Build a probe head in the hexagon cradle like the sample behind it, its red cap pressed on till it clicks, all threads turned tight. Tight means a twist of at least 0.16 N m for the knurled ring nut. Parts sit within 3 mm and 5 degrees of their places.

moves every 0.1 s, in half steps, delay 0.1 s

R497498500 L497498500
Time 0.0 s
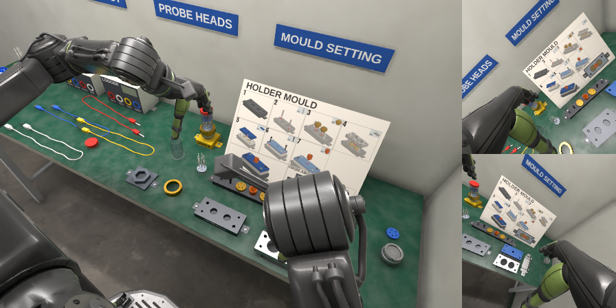C547 R531597306500600500558500582096t515488623i521606624m504606625r487607622l472604602e530587221 L478605379500600501442500418096t515512623i521394624m504394625r487393622l472396602e401578397

B501500505
B502498518
B503496536
B505495551
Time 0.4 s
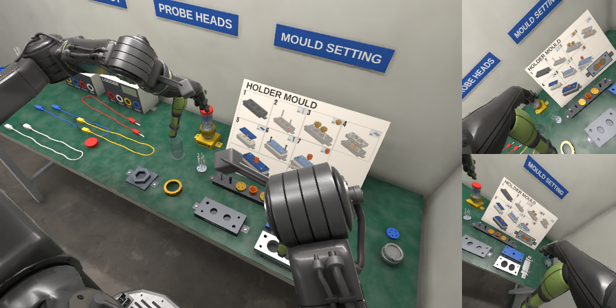C547 R531597313500600500553500585096t515488623i521606624m504606625r487607622l472604602e534587228 L474605383500600501447500415096t515512623i521394624m504394625r487393622l472396602e396578397

B506495561
B507495564
B507495562
B506495554
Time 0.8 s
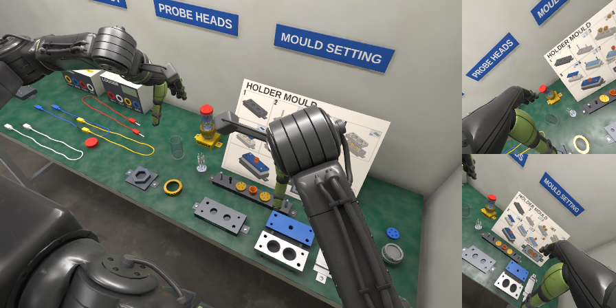C547 R527597336500600500536500593096t515488623i521606624m504606625r487607622l472604602e546587253 L458605395499600501463500407096t515512623i521394624m504394625r487393622l472396602e378578393

B504496541
B502498525
hold
hold
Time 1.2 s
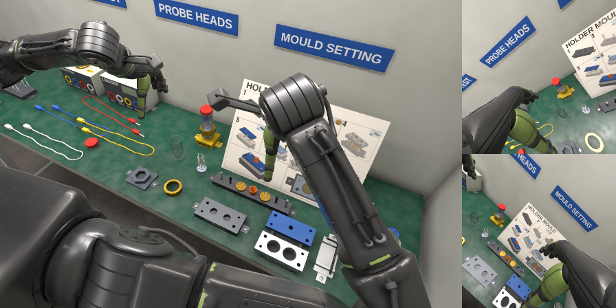C547 R524597346500600500528500596096t515488623i521606624m504606625r487607622l472604602e549587265 L450605398499600500472500404096t515512623i521394624m504394625r487393622l472396602e371578391

R496496498
hold
hold
hold
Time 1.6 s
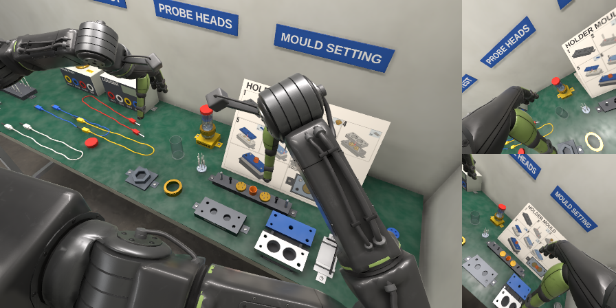C547 R523597346500600500529500596096t515488623i521606624m504606625r487607622l472604602e549587265 L450605398499600501471500404096t515512623i521394624m504394625r487393622l472396602e371578391

hold
hold
hold
R498498501
R502500503498498501500
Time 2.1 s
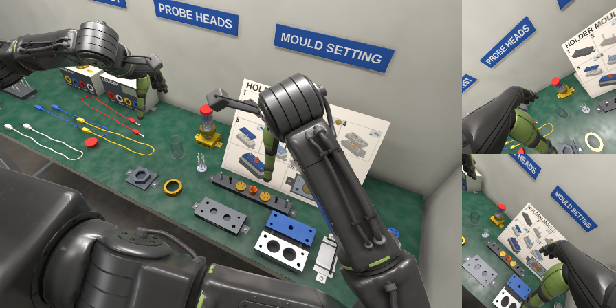C547 R524597346500600500529500596096t515488623i521606624m504606625r487607622l472604602e549587265 L450605398499600501471500404096t515512623i521394624m504394625r487393622l472396602e371578391

R507502507e500494497
R511504512498496501500e501490494
R515508514497496502500e500490493
R520512515498496504500
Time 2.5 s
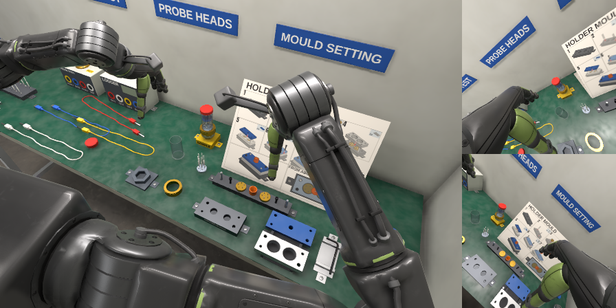C547 R526599348498600498526502597096t515488623i521606624m504606625r487607622l472604602e549585264 L450605398499600501471500404096t515512623i521394624m504394625r487393622l472396602e371577391

R527514518498496504500
R536516516498498504500
R543522516e496484483
R552526512500500503500e494470475
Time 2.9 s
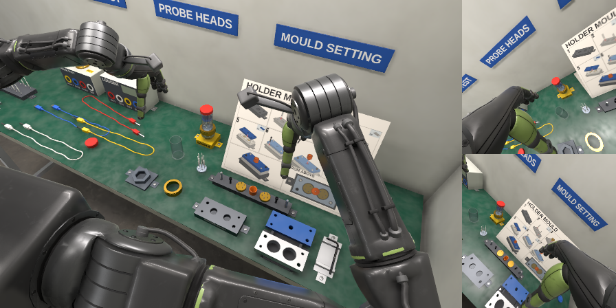C547 R535603352495600496524505597096t515488623i521606624m504606625r487607622l472604602e549583262 L450605398499600501471500404096t515512623i521394624m504394625r487393622l472396602e371578391

R561528506501502504500
R570530502501504502500e493472476
R575536496503508500500e499504484
R579540491504508499500e499518484
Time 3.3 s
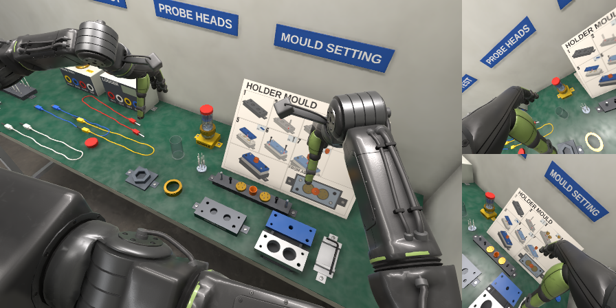C547 R549611353492600497527505596096t515488623i521606624m504606625r487607622l472604602e547578257 L450605398499600501471500404096t515512623i521394624m504394625r487393622l472396602e371578391

R585546482503510498500e495512479
R585548472502510496500e495506479
R581546463502512496500e493500476
R578546458501512494500e492502474
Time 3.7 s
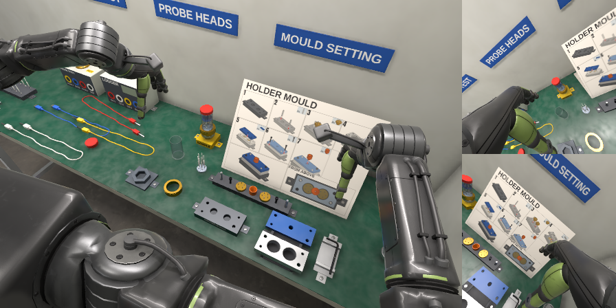C547 R566620349494600499533503594096t515488623i521606624m504606625r487607622l472604602e546580253 L450605398499600501471500404096t515512623i521394624m504394625r487393622l472396602e371578391

R572546457501512494500e492504479
R565542457501510494500e494504485
R557540455499510496500e494504485
R546534458499508496500e495506486
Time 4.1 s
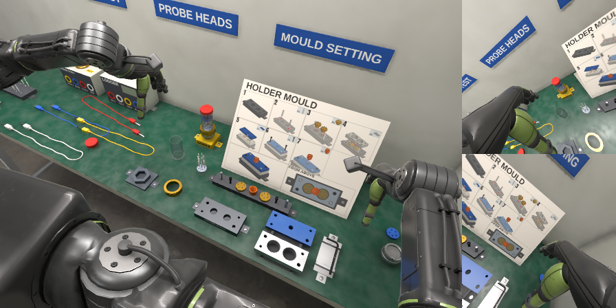C547 R582630340497600501540501591096t515488623i521606624m504606625r487607622l472604602e544580249 L450605398499600501471500404096t515512623i521394624m504394625r487393622l472396602e371578391

R535526466499506496500e496504491
R525518473499506496500e497504492
R515510482e498508494
R506502491e499502498
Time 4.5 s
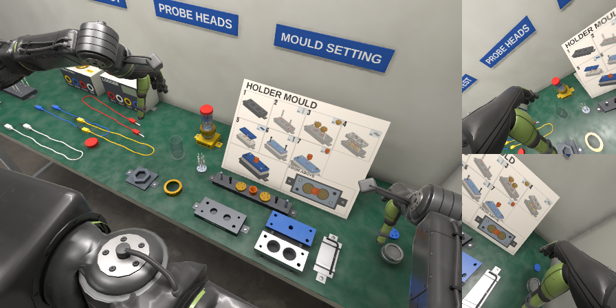C547 R590636334499600500545500589096t515488623i521606624m504606625r487607622l472604602e543581246 L450605398499600501471500404096t515512623i521394624m504394625r487393622l472396602e371578391

R500500497499500498500
R497498500
hold
hold
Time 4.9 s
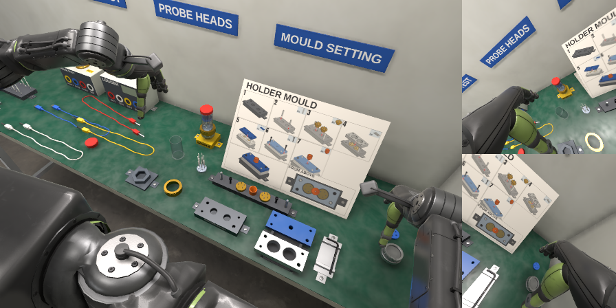C547 R591636333500600500545500589096t515488623i521606624m504606625r487607622l472604602e543582246 L450605398499600501471500404096t515512623i521394624m504394625r487393622l472396602e371578391

hold
R496496498
R495494496
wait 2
R497496500
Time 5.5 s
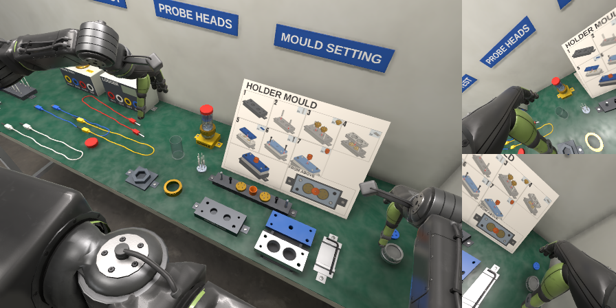C547 R590636333500600500545500589096t515488623i521606624m504606625r487607622l472604602e543581245 L450605398499600501471500404096t515512623i521394624m504394625r487393622l472396602e371578391

hold
Rt500503501i500497501m500496500r500497500l500498501 L497498500t500497501i500503501m500504500r500504500l500502501
R509512496t500512501i500488501m500488500r500488500l500491505 L484502509t500489501i500512501m500512500r500512500l500509505e483490500
R524530493m500488500r500488500l500492504 L464506522t500488501m500512500r500512500l500508504e463486499
R540550491t500512500i500489500m500488500r500489500l501493503 L444510539t500488500i500511500m500512500r500512500l501507503e438496499
R552562488t500511500i500489500m500488500r500488500l501489503 L431512551t500489500i500511500m500512500r500512500l501511503e427510497
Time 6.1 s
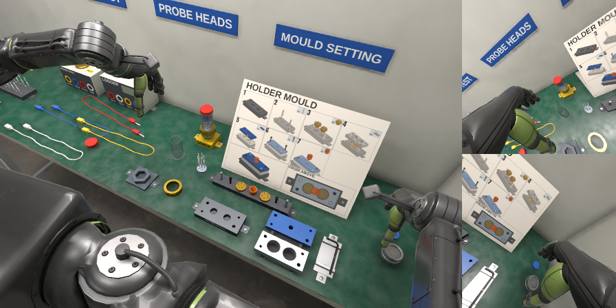C547 R593639332500600500545500589082t515498625i521595626m504596625r488596622l472597606e543582247 L447606401499600501471500404083t515502625i521405626m504404625r488404622l472403606e367576391

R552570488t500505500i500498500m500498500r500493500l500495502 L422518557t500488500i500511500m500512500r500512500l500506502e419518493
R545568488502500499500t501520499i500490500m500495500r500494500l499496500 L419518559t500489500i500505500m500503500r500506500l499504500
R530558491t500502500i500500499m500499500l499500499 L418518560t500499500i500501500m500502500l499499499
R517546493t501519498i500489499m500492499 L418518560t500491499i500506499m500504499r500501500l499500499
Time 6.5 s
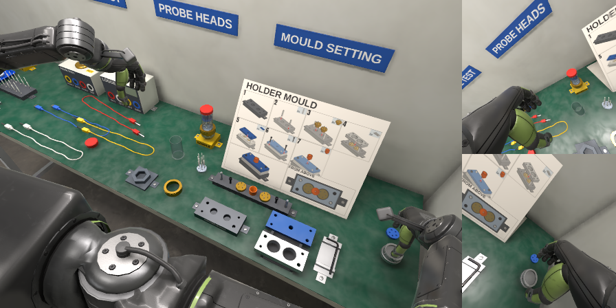C547 R604655331499600500545500589063t515510624i521587626m504588625r488586622l473587610e547584255 L431610413499600500471500404057t515489625i521417626m504417625r488417622l473416611e349580389

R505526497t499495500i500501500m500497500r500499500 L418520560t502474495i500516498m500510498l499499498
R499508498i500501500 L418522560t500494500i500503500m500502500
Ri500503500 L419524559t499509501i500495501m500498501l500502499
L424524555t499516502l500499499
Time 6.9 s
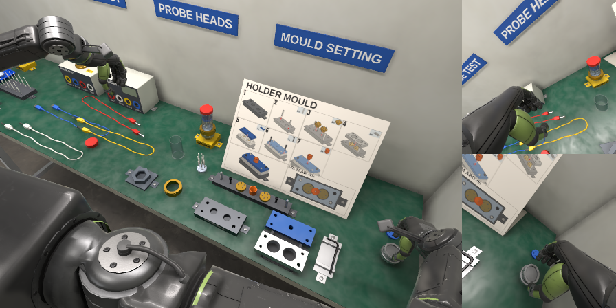C547 R607662330500600500545500589053t515515624i521583625m504583625r488584622l472586609e548586258 L414615426499600500471500404032t516471622i521427625m504423624r488418622l473417610e334584384

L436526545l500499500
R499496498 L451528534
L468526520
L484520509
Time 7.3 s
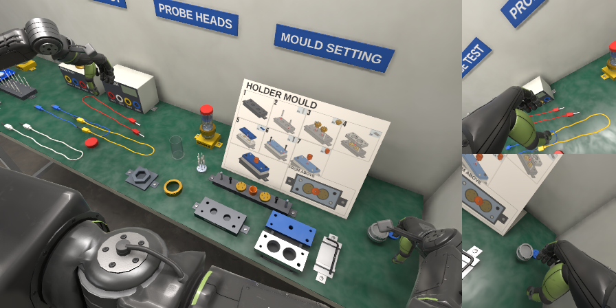C547 R607661330500600500545500589057t514511624i521583625m504583625r488584622l472586609e548586258 L400621436500600500471500404053t515487624i521419626m504419625r488418622l472416609e326588380

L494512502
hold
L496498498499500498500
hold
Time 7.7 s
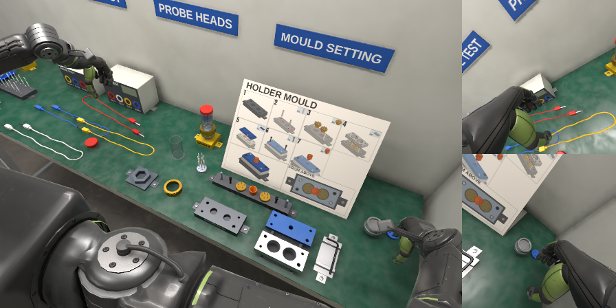C547 R607661330500600500545500589057t514511624i521583625m504583625r488584622l472586609e548586258 L398624438500600500471500404053t515487624i521419626m504419625r488418622l472416609e324589379

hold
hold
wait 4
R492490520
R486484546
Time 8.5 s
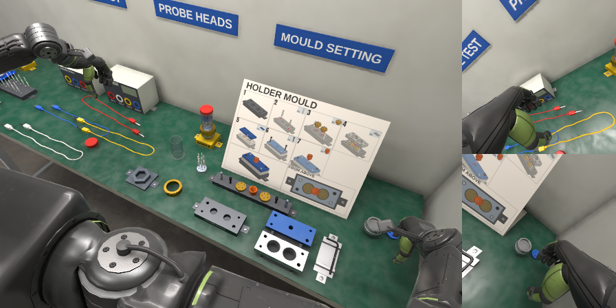C547 R607661330500600500545500589057t514511624i521583625m504583625r488584622l472586609e548586259 L398624438500600500471500404053t515487624i521419626m504419625r488418622l472416609e324589379

R481480567
R479480575499502498500 L497498500
R483490563
R488500545
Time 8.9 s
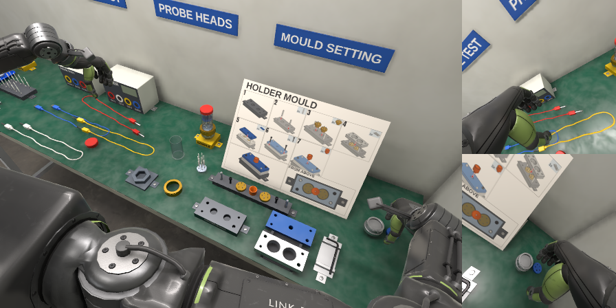C547 R603658345500600500545500589057t514511624i521583625m504583625r488584622l472586609e550587266 L398624438500600500471500404053t515487624i521419626m504419625r488418622l472416609e324589379

R493512522
R496518508
R497512502
hold
